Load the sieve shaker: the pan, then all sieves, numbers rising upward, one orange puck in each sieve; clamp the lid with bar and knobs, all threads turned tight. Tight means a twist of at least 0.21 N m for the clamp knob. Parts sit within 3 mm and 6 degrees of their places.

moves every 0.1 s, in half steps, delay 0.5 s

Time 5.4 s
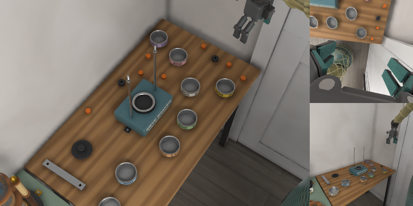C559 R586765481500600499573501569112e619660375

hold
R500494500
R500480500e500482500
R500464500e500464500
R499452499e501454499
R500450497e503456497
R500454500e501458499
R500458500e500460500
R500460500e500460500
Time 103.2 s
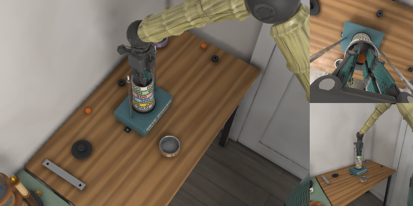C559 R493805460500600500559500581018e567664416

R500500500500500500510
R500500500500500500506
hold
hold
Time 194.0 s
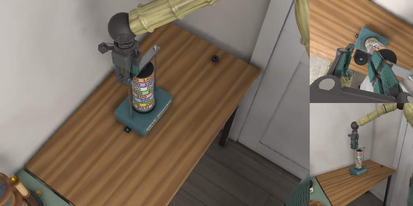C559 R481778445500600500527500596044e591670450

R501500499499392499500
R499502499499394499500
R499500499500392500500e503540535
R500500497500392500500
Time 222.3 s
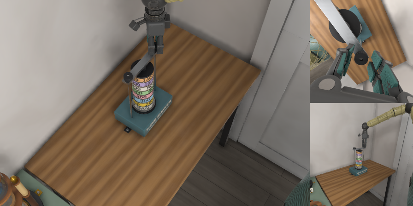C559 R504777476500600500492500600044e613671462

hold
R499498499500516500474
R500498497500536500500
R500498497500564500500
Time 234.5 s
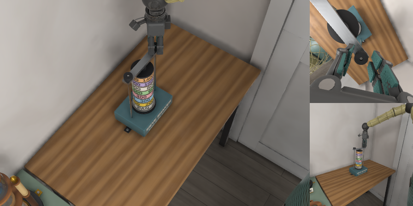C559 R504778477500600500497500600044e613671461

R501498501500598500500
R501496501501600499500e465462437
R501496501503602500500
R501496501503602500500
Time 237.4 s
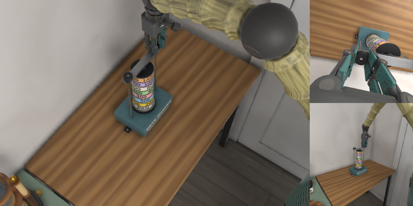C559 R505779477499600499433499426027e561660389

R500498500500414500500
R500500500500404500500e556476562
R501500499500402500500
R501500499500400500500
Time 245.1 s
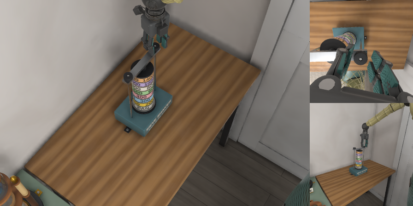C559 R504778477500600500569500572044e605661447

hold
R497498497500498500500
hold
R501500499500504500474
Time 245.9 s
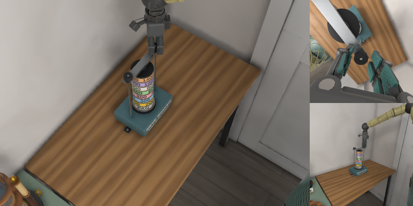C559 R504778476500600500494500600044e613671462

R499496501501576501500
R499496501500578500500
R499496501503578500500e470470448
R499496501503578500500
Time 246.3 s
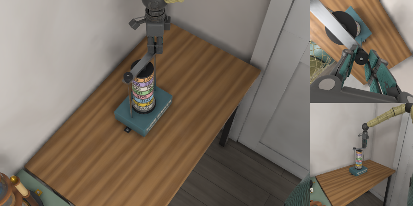C559 R505778476500600500517500599029e611668458

R500496503503576500500
R500496503503572500500
R500496503503570500500
R500496503503572500500e467480451
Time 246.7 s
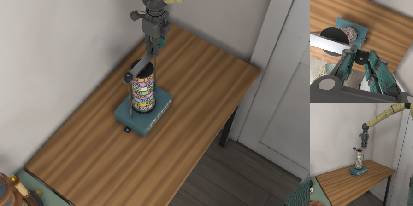C559 R505778476500600499567501574029e606662449

R500496503503572500500
R500494503501572499500
R500494503501570499500
R501494504503570500500
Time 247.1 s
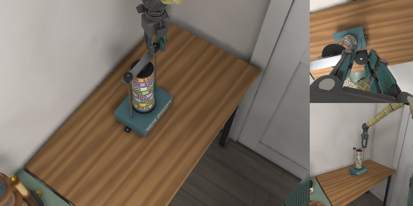C559 R504779476500600499596500529029e599657438

R501494504503572500500
R501494504503572500500e462494445
R501494504503572500500
R503494503503572500500
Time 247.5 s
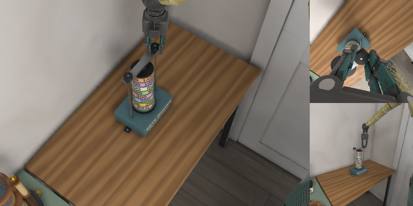C559 R504779476500600499597500477029e592654428

R503494503503570497500
R503494503503570497500e460504447
R503492503501572499500
R503492503503570500500
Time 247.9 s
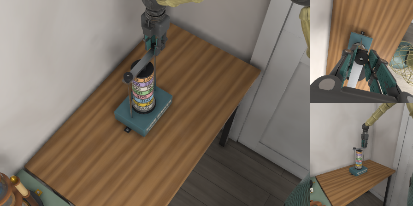C559 R504779476499600499577500436029e586653420

R503498500500472500500
R503500497
hold
hold
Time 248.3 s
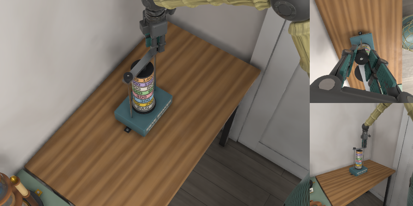C559 R504779476500600499529499404029e577654407

hold
R501500499501516499500
R501500499501530499500
R500500497501536499500e479504475
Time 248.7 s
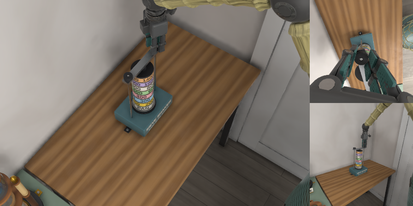C559 R504779476499600499540499409028e578654408

R500500497501532499500
R501500499501522499500
hold
hold
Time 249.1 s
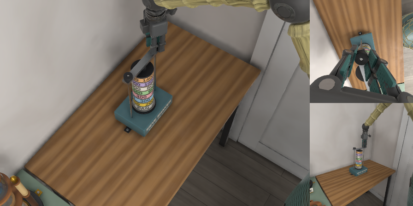C559 R504779476500600499532500405027e576654406

R501500499500506500517
hold
hold
R499498499
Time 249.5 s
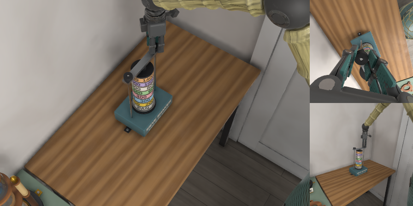C559 R504779476500600500520500402027e574655404

R499496499
R499482499
R501464499500502500503
R504444496
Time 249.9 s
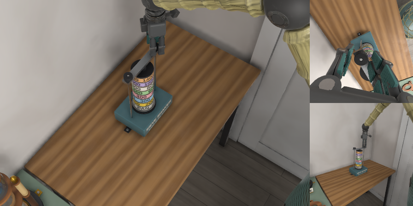C559 R505779476500600500518500402044e574655404

R510434490500500500530
R523440481
R539454471500500500540e545468469
R558468456500500500531e555464459
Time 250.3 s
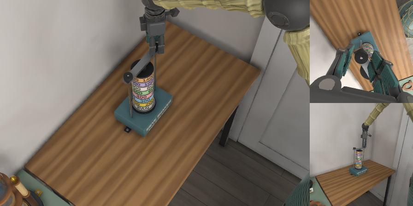C559 R504775476500600500517500401045e575653402

R572478445500500500526e559462449
R579488441e561466448
R574494444e557472452
R558500456e542480463
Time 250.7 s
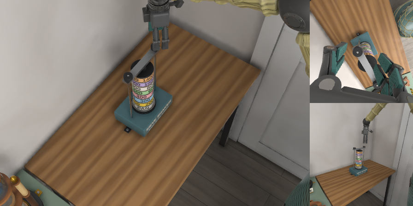C559 R509763473500600500517500401086e583648396

R539500471e528488477
R519500485e512494489
Re503500497
R500500500
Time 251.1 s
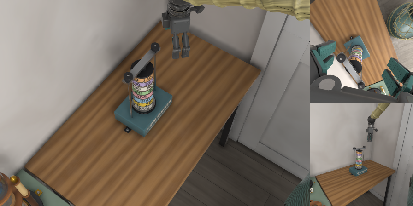C559 R525760461500600500517501401112e596640385

hold
hold
hold
hold
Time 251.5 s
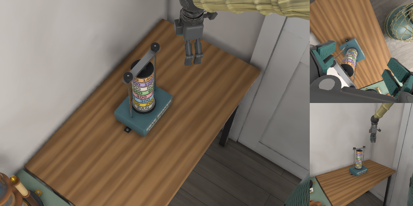C559 R531760457500600500517500401112e600638381

hold
hold
hold
hold
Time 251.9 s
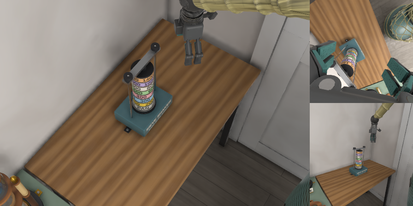C559 R531760457500600500517500401112e600638382

hold
hold
hold
hold
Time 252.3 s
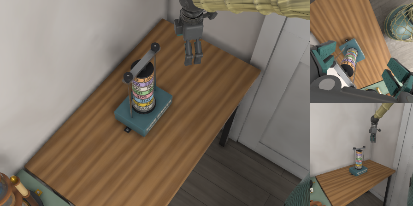C559 R531760457500600500517500401112e600638382

hold
hold
hold
hold
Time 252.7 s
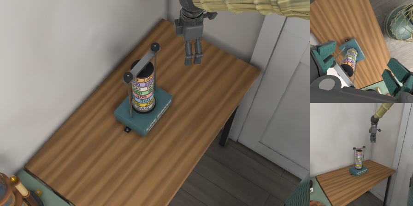C559 R531760457500600500517500401112e600638382

done
